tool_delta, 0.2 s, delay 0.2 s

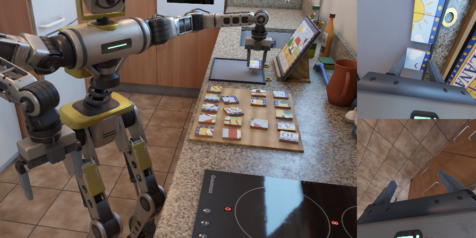R -275 512 655, 0 100 0, 72 0 69, 110. L 358 542 1560, 0 100 -1, 97 0 -23, 55. Base. Camera 584, 1 47 88, 100 -1 0

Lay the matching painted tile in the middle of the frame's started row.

R500500500 L511504502500500492494
